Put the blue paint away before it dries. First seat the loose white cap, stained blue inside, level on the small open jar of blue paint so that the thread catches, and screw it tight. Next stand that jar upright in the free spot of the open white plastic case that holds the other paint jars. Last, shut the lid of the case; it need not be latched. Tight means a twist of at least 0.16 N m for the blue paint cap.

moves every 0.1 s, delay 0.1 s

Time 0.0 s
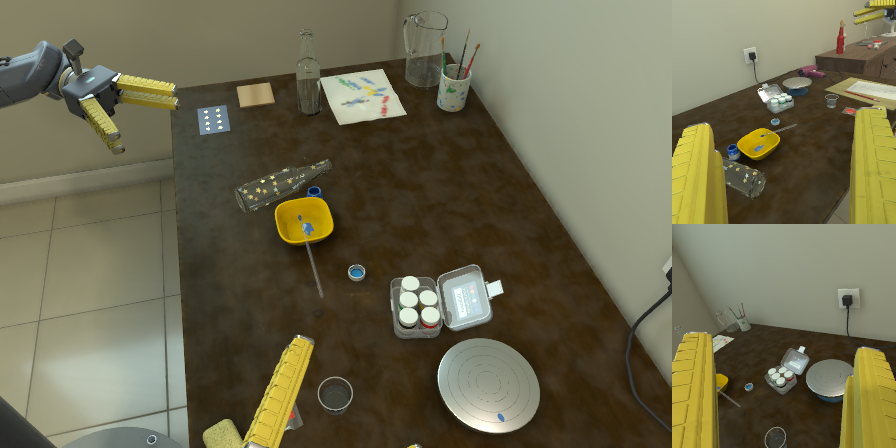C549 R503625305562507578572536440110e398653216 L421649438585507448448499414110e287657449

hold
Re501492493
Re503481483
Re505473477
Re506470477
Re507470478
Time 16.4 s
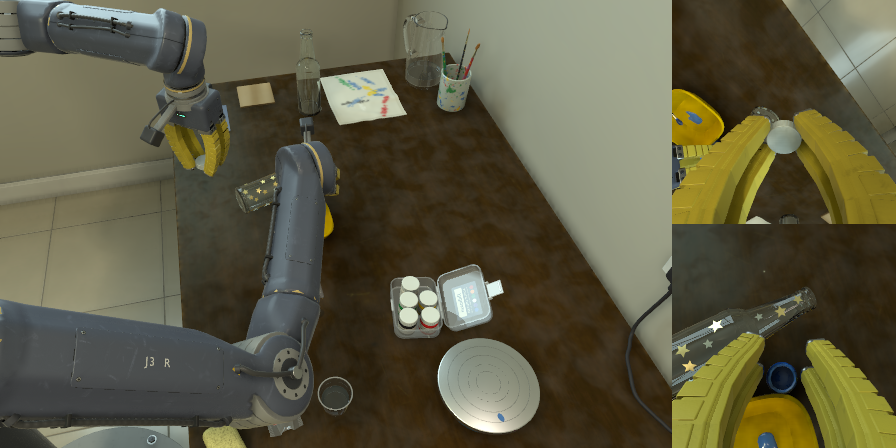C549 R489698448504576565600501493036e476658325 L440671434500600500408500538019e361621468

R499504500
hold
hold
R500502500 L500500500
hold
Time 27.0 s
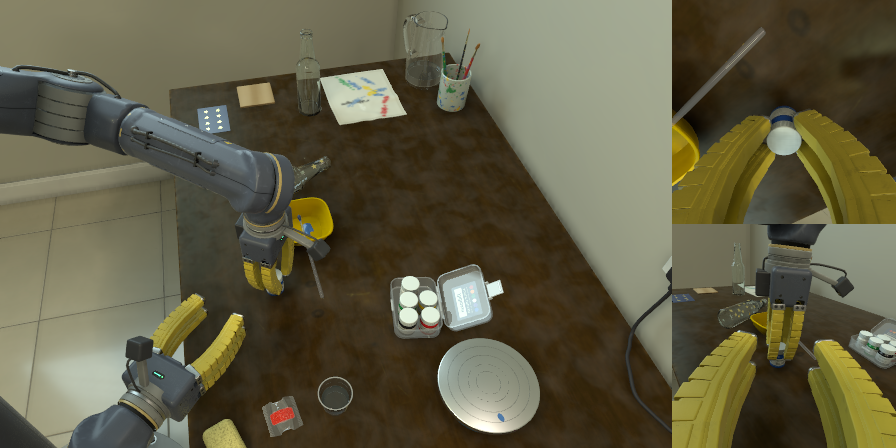C549 R455679361547505588588500453050e392665230 L472700392500600500459500409019e394636428

hold
hold
R500500501 L500501501500493500500
L500499501500484500500
R501500502 L500496501500472500500
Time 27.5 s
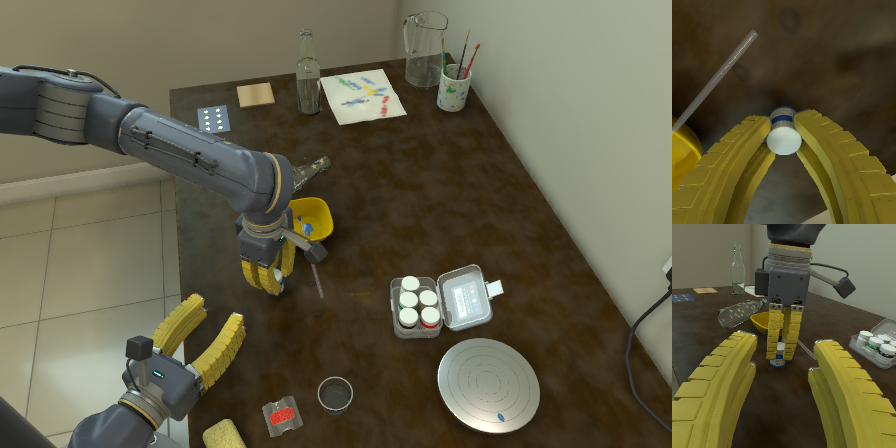C549 R455679361547505588588500453050e392665230 L472700392500600500462500408019e394636429

R501500502 L500493501500461500500
R502500503 L500490501500453500500
R502500503 L500489500500449500500
R501500503 L500489500500448500500
R501501503 L500489501500447500500
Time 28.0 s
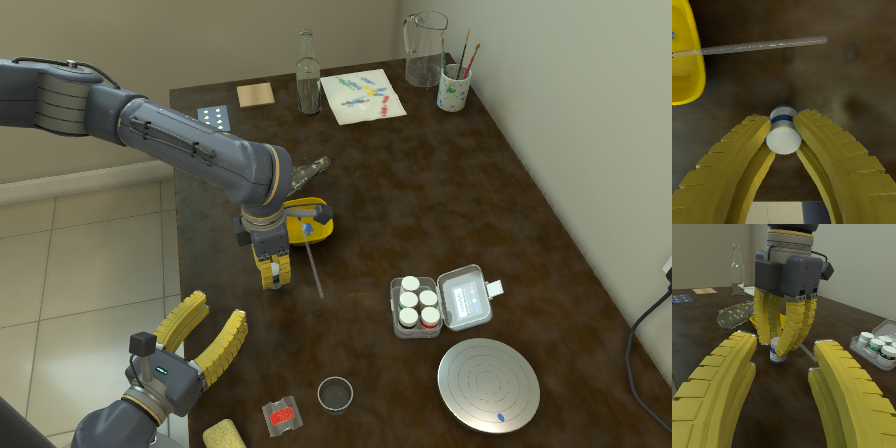C549 R456679362547505588588500453050e395666231 L471696392500600500540500409019e394633431

R501501503 L499489501500446500500
R501500503 L499489500500446500500
R501500503 L500489500500447500500e502492505
R502500503 L500489500500447500500e502492504
R502500503 L499489500500447500500
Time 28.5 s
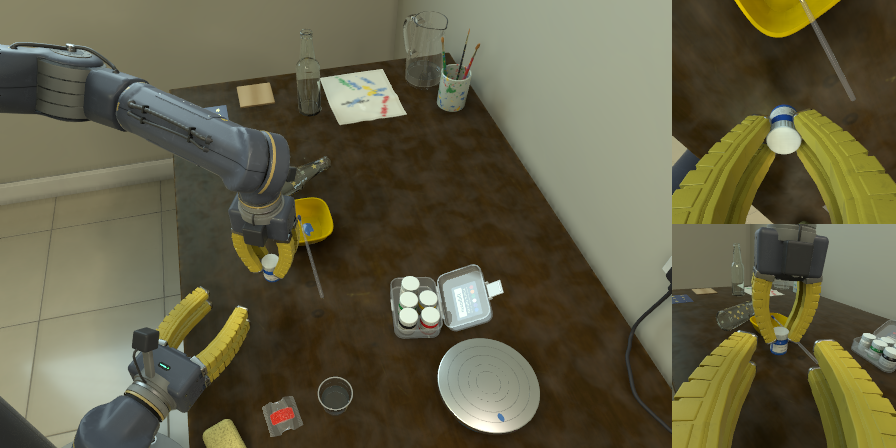C549 R457679364547505588588500453050e398666232 L471689393500600501600500495019e396627434

R501500503 L499489500500447500500
R501501503 L499489500500446500500
R501501503 L500489500500446500500
R502500503 L500489500499447500500
R502500503 L500489499499447500500
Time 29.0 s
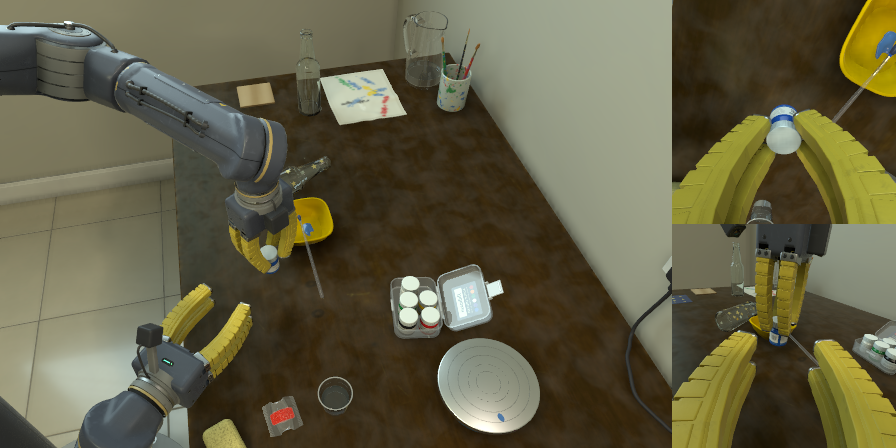C549 R457679366547505588588500453050e401667233 L471683392500600501558499581019e398619438

R501500504 L500489499500447500500e504485504
R502500504 L500489499500446500500e504485503
R504500507 L500489500500446500500
R506501512 L500489500500447500500
R509501519 L501488499499447500500
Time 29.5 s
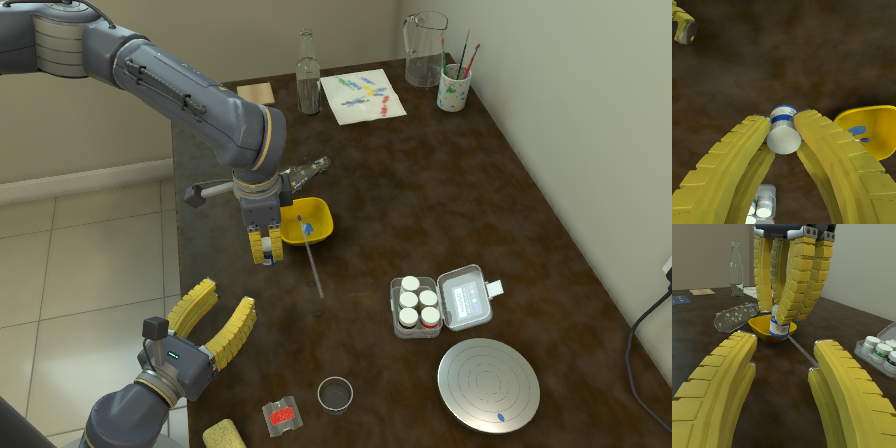C549 R459679368547505588588500453050e404668234 L471678392500600501472499596019e400611440

R512501524 L500489499499447500500
R514502528 L500490500500449500500e503482503
R515502529 L500490500500454500500
R515502529 L501492501500465500500
R514502527 L501495500499476500500
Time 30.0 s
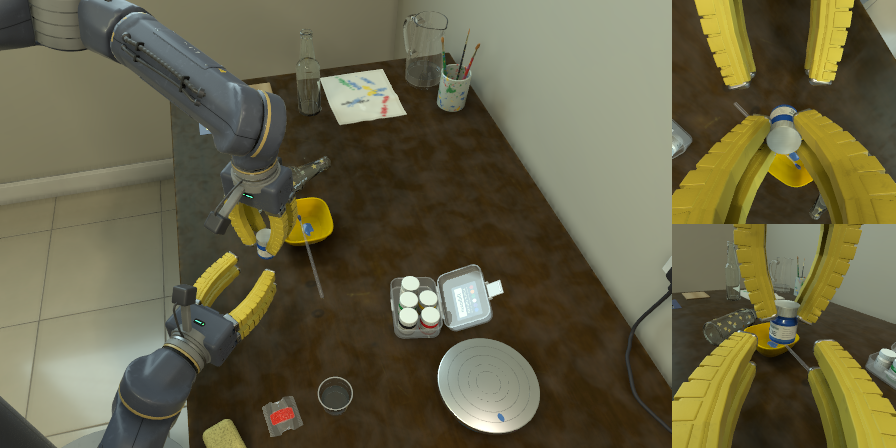C549 R466680382547505588588500453050e419674245 L471672392500600501407499536019e402600441

R512502524 L500498500499487500500
R510501520 L500499500500495500500
R507500514 L500500500
R505501509499499500470
R502501504
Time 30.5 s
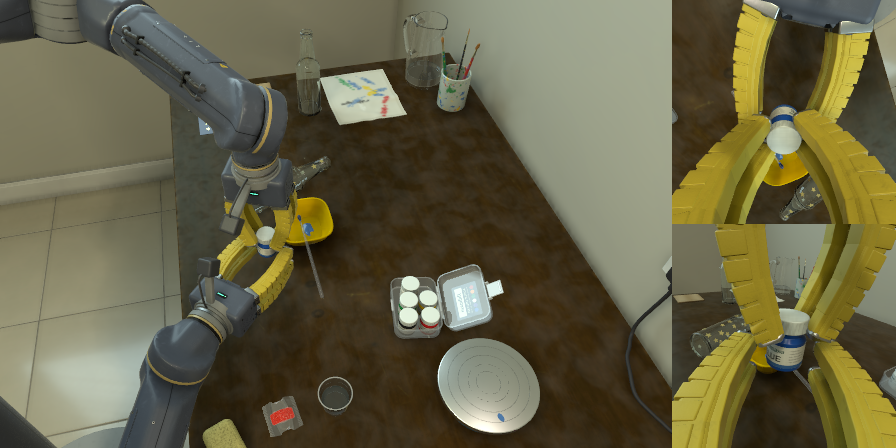C549 R472681393546505588589500453050e430677256 L471672392499600500402499519019e402597441

R501500501500500500500
hold
hold
hold
R500499500
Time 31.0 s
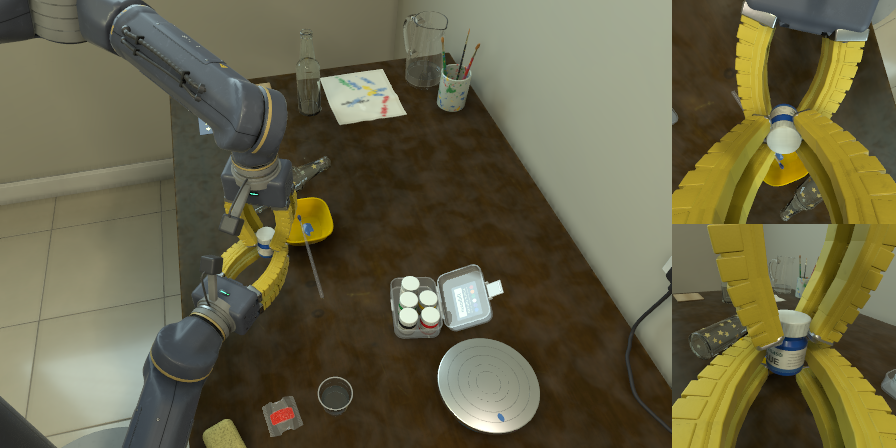C549 R472681394546505588589500454025e430677256 L471672392499600500402499520019e402597441

hold
R500499500500500500491
hold
hold
hold
hold
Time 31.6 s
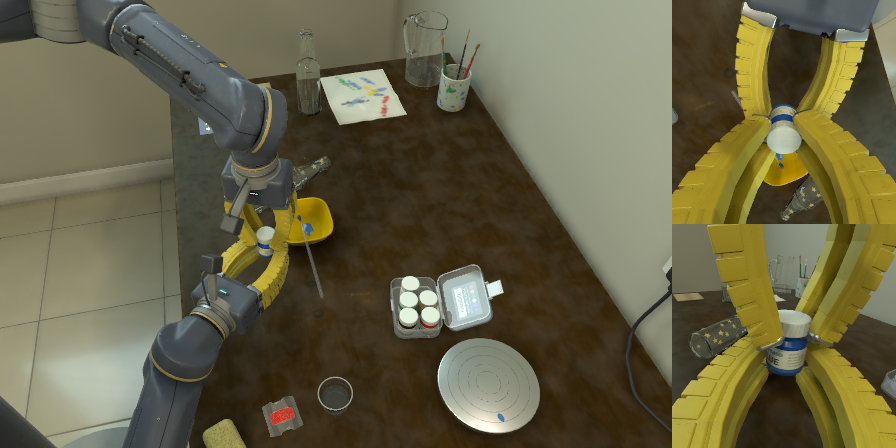C549 R472681394546506588589500454025e431677256 L471671392499600500402499520019e402597441

L500500500500519500500
L499501500500538500500
L499501501500545500500e496516500
R500500499500500500504 L500501501500545500500e496516499
R500500499 L500501501500545500500e497514499
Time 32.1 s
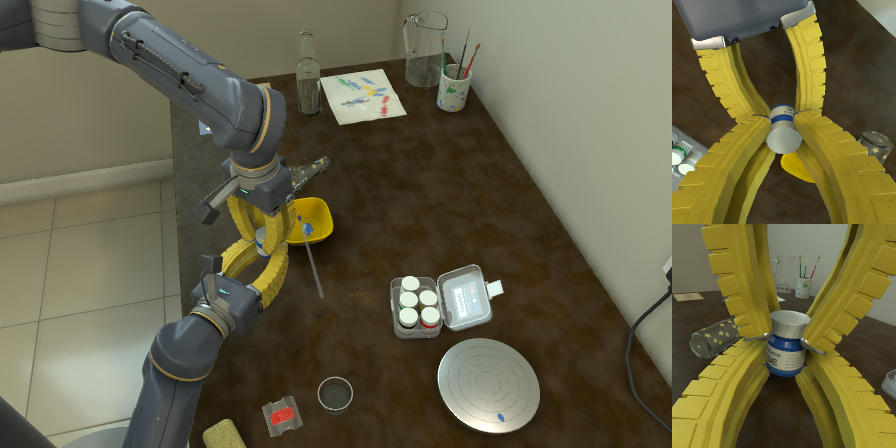C549 R472681394547506588588500453024e431677257 L471671392500600500432500573019e401603441

L499501501500545500500e497513499
L499501502500545500500e497513498
L500501502501545500500e498513498
L500501502501545500500e498512497
L500501502501546500500e498512497
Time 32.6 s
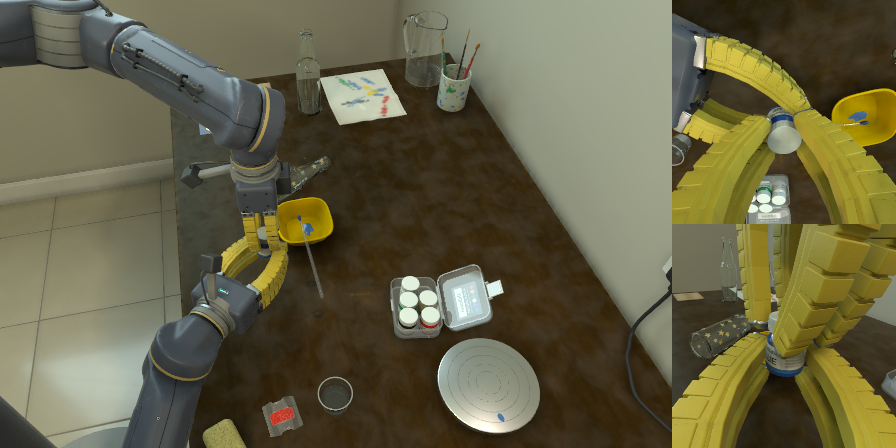C549 R472681394546506588589500453024e431677257 L471671392500600500501500600019e400608441

L500501502501546500500e498512497
L500501502500545500500e498512496
L500501502500545500500e498511496
L500501502501545500500e498511496
L501500502501545500500e499511495
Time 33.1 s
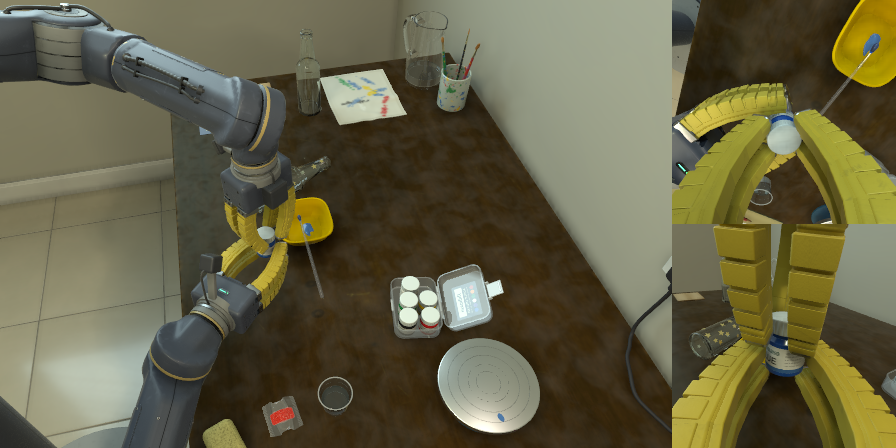C549 R472681394546506588589500453024e431677257 L471672392500600499576501565019e398615439

L501501502501546500500
L501501502501545500500
L500501502501545500500
L501501502500545500500e498512494
L501501502500545500500e498513494
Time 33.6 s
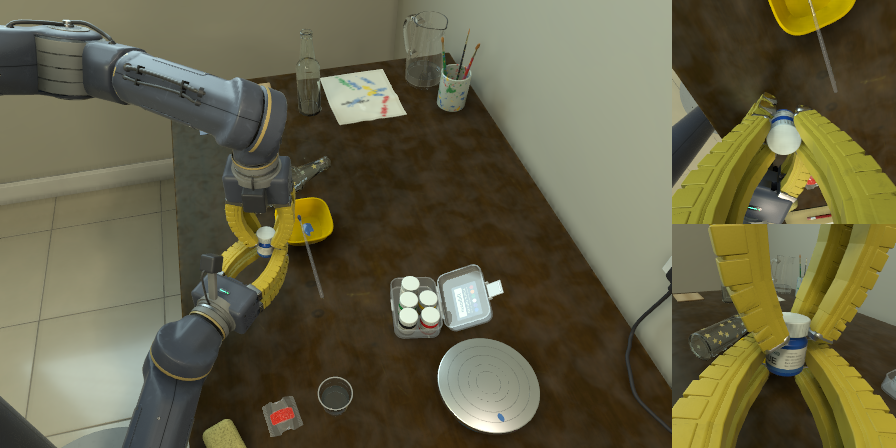C549 R472681394547506588588500453024e431677257 L471672392499600499597501477019e398622436

L501500502500546499500e498512494
L501500501501546499500e498511494
L501501501501545500500e499510493
L501501501501545500500e499510493
L501500501500545500500e499510493
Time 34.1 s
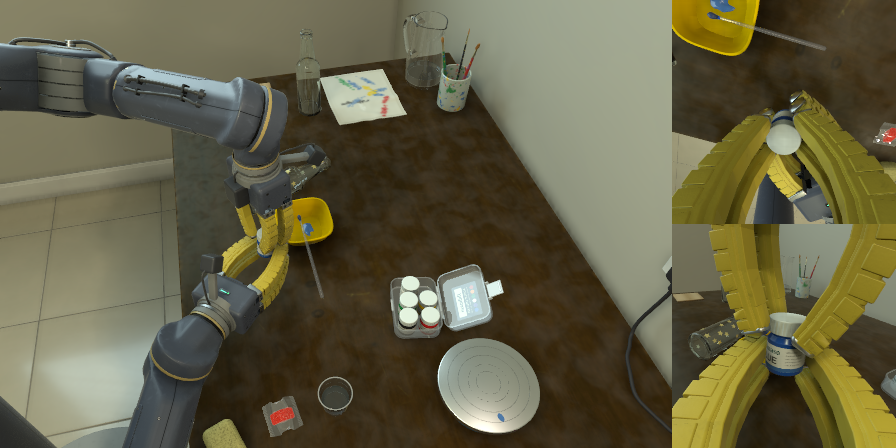C549 R472681394547506588588500453024e431677257 L471672392499600500554500416019e397626433

L501500501500544500500e499510493
L501501500501540500500e499509493
R499500499 L500501501501535499500e499508494
L500500501500529499500e499507495
L500500501500525500500
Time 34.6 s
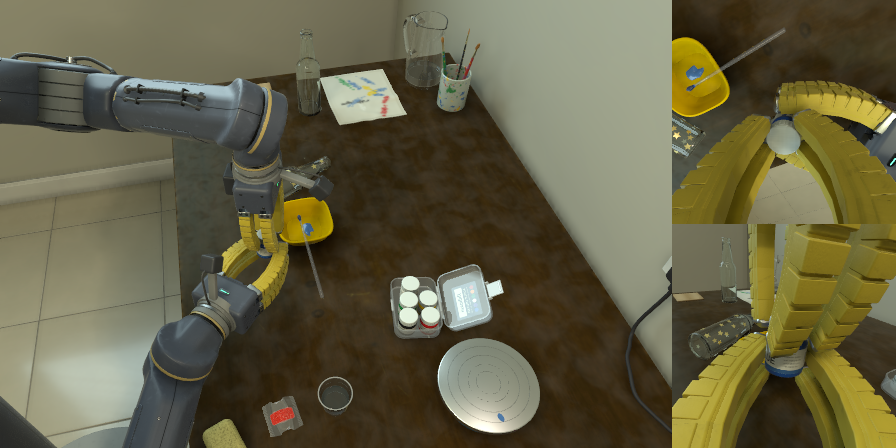C549 R472681394547506588588500453023e431677257 L471672392499600500483500401019e396631429

R499500499500500500504 L501501501501522500500
L501501501501519500500
L500500501501516500500e500499501
L500500501500514500500e500494506
L500500501500508500500e500494505
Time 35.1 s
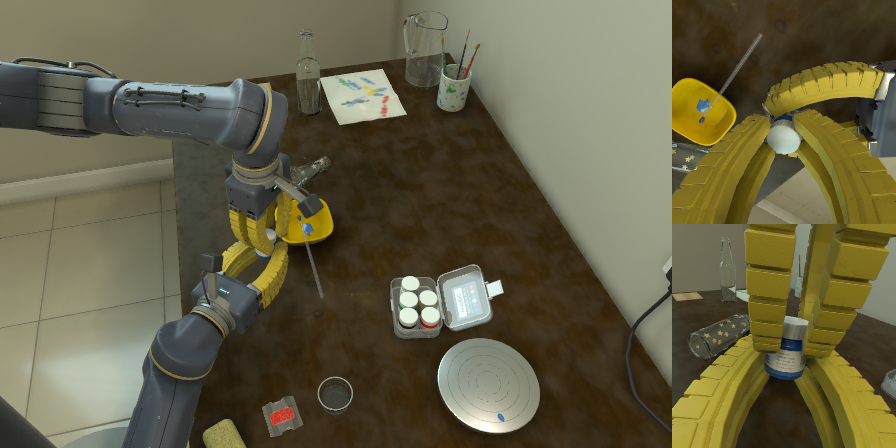C549 R472681394547506588588500453022e431677257 L471672392499600500447499415019e396632429

Le500498502
hold
L501500502
hold
hold
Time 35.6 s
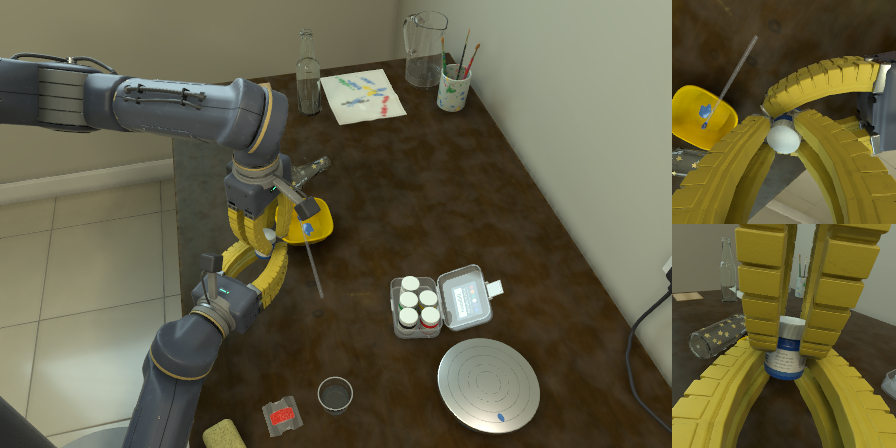C549 R472681394547506588588500453022e431677257 L471672392499600500445499417019e396631429

hold
R500500500
hold
hold
hold
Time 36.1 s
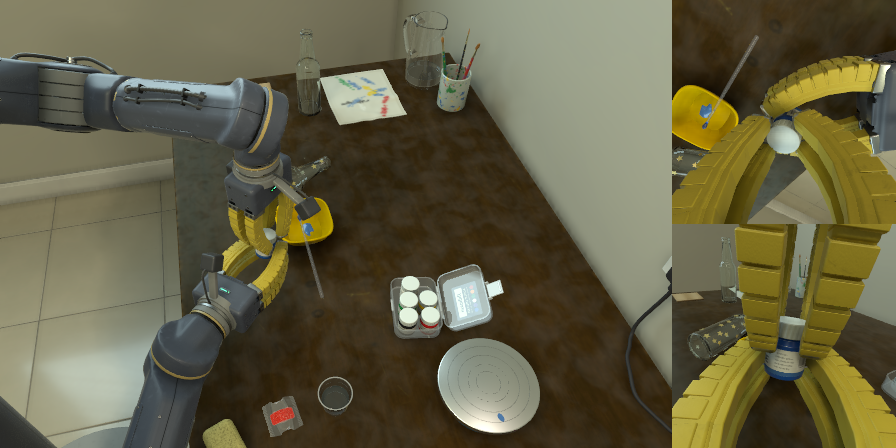C549 R472681395547506588588500453021e431677257 L471672392499600500445499417019e396631429

R499500499500500500516
hold
hold
hold
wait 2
L500500499
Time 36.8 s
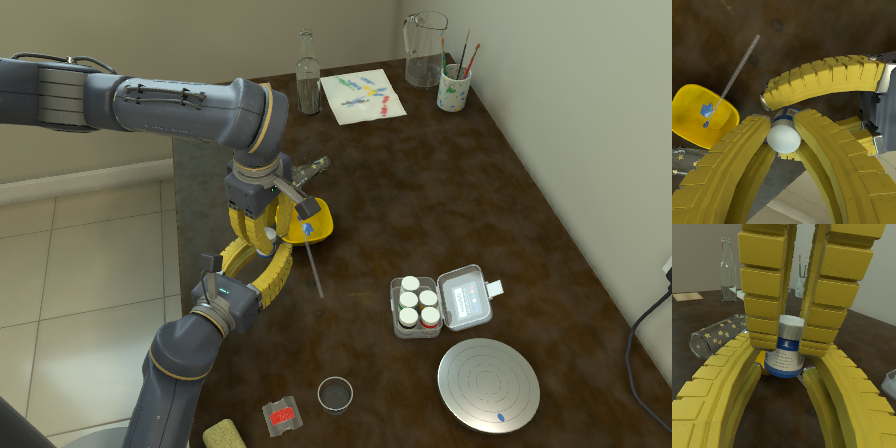C549 R472681394547506588588500453039e431677257 L471672392499600500445500416019e396631429

hold
hold
L500499500502500498500
L500499500504500497500
L501499501506500495500
L501498502508500494500
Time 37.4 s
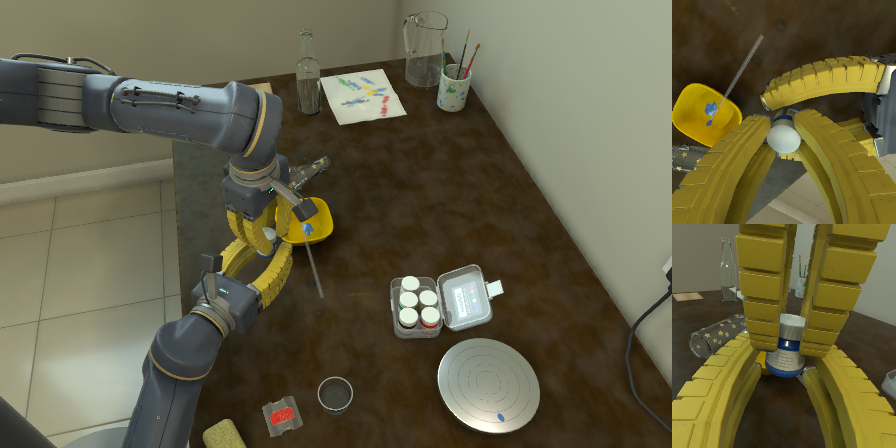C549 R472681394547506588588500453039e431677257 L471672392502600504445505416019e396631429

L500499501507500494500
L500499501505500496500
hold
hold
hold
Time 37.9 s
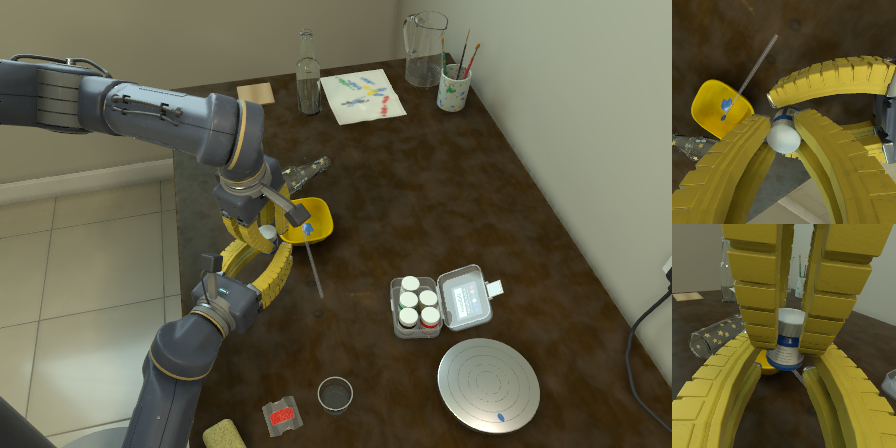C549 R472681394547506588588500453039e431677257 L472671393510599513446516417019e395632430

R500500500500500500480
hold
hold
hold
hold
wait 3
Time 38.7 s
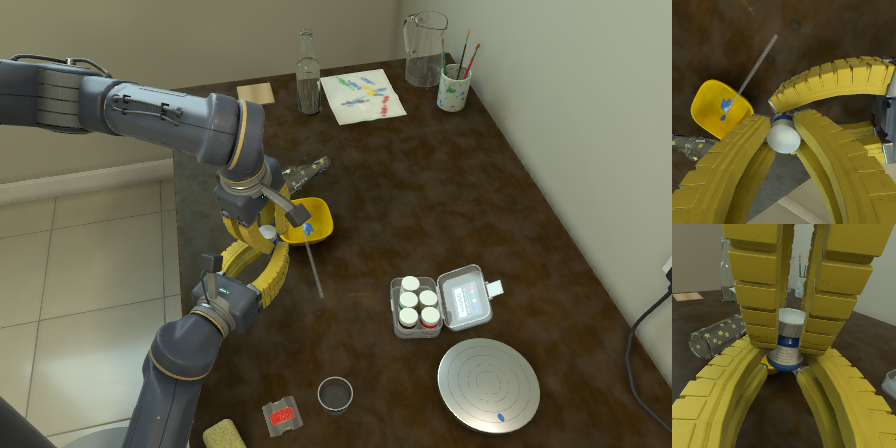C549 R472681394547506588588500453027e431677257 L472671393510599513446516417019e395632430

hold
R500500500500500500490
hold
hold
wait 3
L500500500500507500500
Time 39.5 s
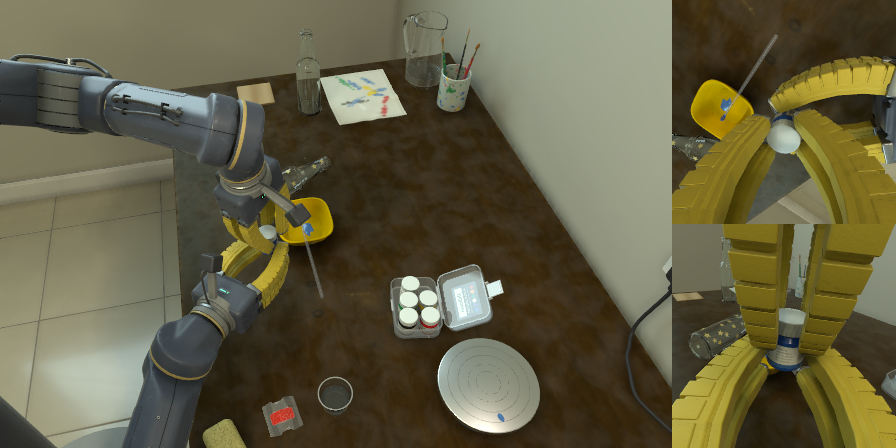C549 R472681394547506588588500453027e431677257 L472671393510599513446516417019e395632430

L500500500500514500500
R500500500 L500500500500516500500
L500500499500516500500
L500500499500515500500e496508497
L500500500501513500500
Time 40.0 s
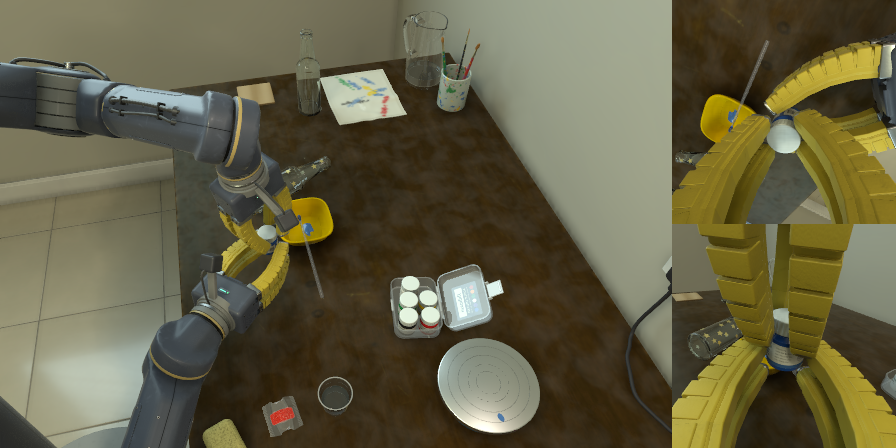C549 R472681394547506588588500453027e431678257 L472671392512599510428516433019e393635430

hold
L500500500500502500500
hold
L500500500500501500500
hold
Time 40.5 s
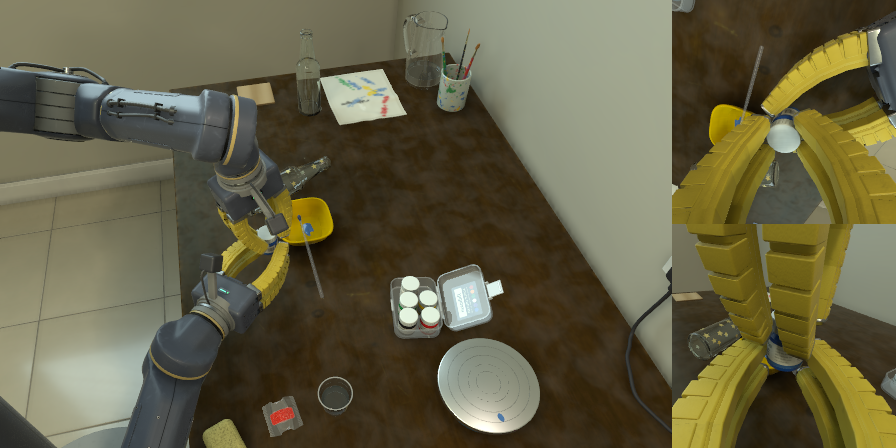C549 R472681394547506588588500453026e431678257 L472671392513599509422516439019e393636430

L500500500500502500500
L500500500500507500500
L500500500500513500500
L500500500500515500500
L500501500500515500500
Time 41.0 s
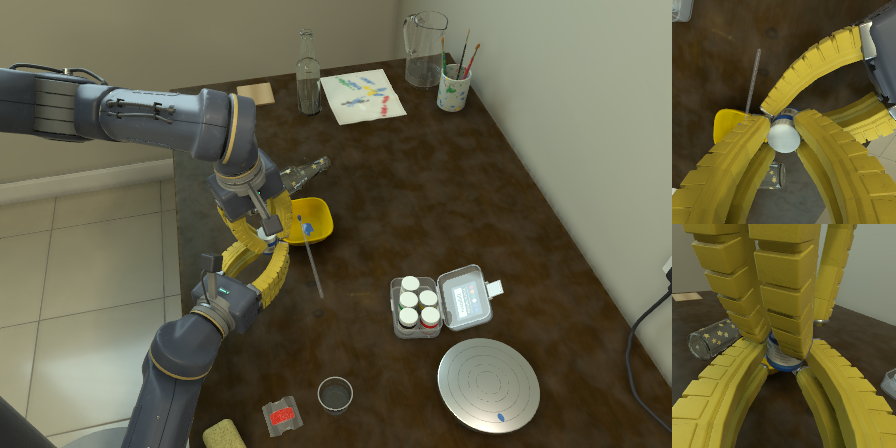C549 R472681394547506588588500453027e431678257 L472671392514599508417516447019e392637430

L500501500500514500500
L500500500500512500500
L500500500500507500500
hold
hold
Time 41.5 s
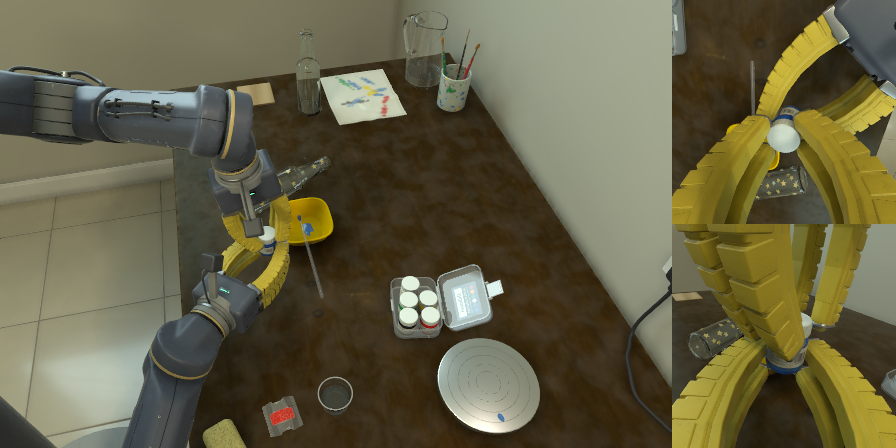C549 R472681394547506588588500453024e431677257 L471671392515599504407516467019e391638430

L501500502501500499500
hold
hold
R500500500
hold
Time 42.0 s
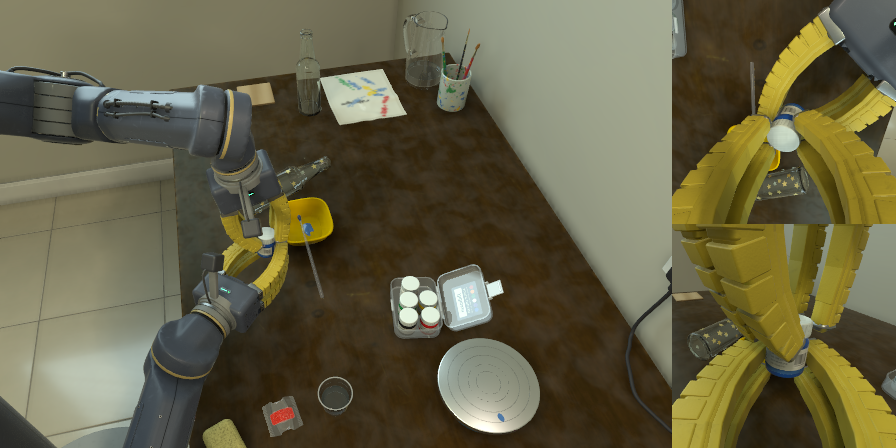C549 R472681395547506588588500453021e431677257 L471671392516599504407516467019e391638430

R500500499500500500505
R499500499
R499500499500500500514
hold
hold
